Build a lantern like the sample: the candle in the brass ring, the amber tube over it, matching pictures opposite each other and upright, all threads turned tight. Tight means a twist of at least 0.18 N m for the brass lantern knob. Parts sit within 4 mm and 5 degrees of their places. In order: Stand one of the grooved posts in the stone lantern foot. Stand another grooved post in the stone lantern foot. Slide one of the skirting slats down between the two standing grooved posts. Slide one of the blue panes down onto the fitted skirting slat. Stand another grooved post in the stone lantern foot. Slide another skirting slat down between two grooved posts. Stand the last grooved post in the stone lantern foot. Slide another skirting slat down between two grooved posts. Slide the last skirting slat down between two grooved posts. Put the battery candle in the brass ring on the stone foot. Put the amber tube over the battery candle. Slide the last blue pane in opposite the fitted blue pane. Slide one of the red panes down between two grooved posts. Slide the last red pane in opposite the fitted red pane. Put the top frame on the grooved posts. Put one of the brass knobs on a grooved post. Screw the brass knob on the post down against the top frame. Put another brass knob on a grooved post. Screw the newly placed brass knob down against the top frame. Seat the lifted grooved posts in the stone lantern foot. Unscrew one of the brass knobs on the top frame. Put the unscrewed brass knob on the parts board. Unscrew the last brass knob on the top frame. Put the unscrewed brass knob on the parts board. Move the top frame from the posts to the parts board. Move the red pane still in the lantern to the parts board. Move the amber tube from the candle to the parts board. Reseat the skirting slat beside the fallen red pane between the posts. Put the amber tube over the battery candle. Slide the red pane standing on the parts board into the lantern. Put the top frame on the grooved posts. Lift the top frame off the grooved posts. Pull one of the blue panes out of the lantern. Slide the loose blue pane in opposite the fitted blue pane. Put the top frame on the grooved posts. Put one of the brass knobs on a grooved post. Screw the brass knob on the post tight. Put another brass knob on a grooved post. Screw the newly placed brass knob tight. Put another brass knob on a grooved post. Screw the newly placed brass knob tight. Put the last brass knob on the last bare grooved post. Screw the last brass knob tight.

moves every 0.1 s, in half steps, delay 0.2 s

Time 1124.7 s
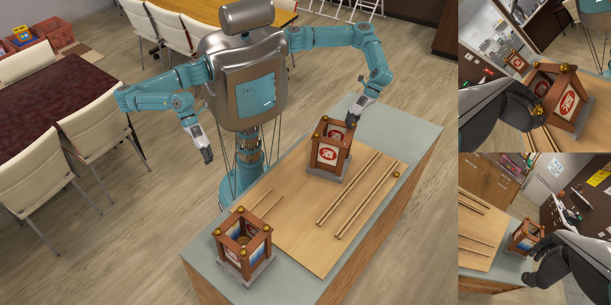C547 R455738469500600500541500409035t515522624i524572625m507571625e380705524 L610763525500600500583500556018t516468624i523435625m506436625e631708606

L498500499503614499500e466492394
L498500499503612499500
L500500500501612496500
L500500500501612496500t500488496i499507498m500506497e461482429
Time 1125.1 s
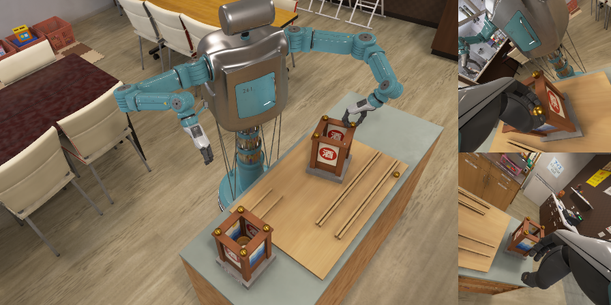C547 R455738469500600500541500409035t515522624i524572625m507571625e380704524 L610763524500600499597500477018t516468624i523435625m506436625e626708584

L500500500503584499500t500494498i500503499m500503499e470472452
Lt500501500i500499500m500500501
L502500501501478498500m500499500
L503500503501428498500t500501500i500498500m500498500
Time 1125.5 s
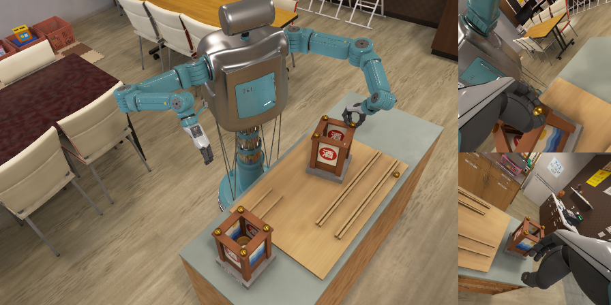C547 R455738469500600500541500409035t515522624i524572625m507571625e380704524 L609763524499600500557500418018t516468624i524435625m506436625e619705570

L501500503501398498500t500502500i500498500m500498499
L501500503500388500500t500503500i500497500m500497500e540500580
L501500503500388500500t500506500i500497500m500496500
L501500503500388500500
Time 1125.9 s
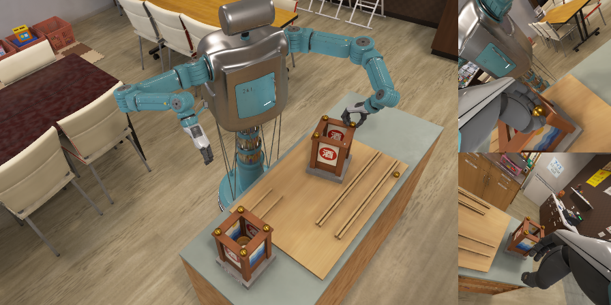C547 R455738469500600500541500409035t515522624i524572625m507571625e380704524 L610763524501600500585499447023t516471624i524433625m506434625e623706576

L499500502500388500500e527494605
L499500502499388502500t499502500m500499500
L499498502497392501500m500499500
L499498502497398501500
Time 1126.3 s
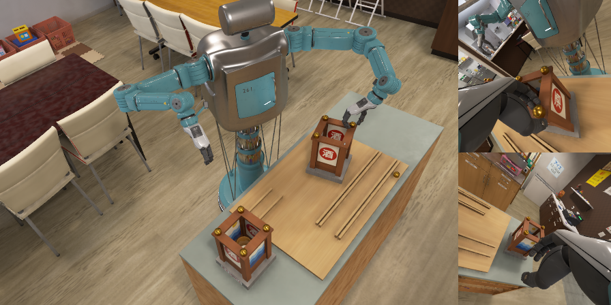C547 R455738469500600500541500409035t515522624i524572625m507571625e380704524 L610764525501600501597499525031t516476624i524430625m506430625e630705596

L500500500500406500500
L498500499500414500500
L497500501499418502500
L497498501499420502500e500492517
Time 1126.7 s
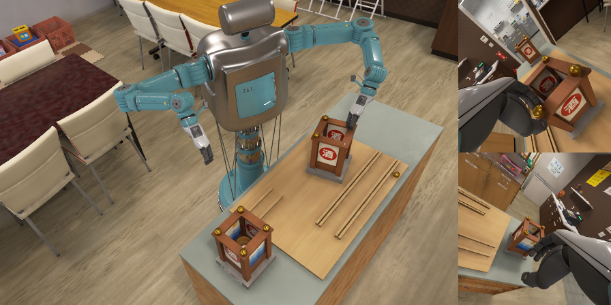C547 R455738469500600500541500409035t515522624i524572625m507571625e380704524 L610764525501600501553499585033t515477624i524430625m506429625e631705613

L498500499500420500500t501496500i500502500m500502500
L499500497498418499500t500500501i500501500m500501500e501510487
L501500498498408499500t500496500i500505500m500505500
L501498498500400500500t500496500
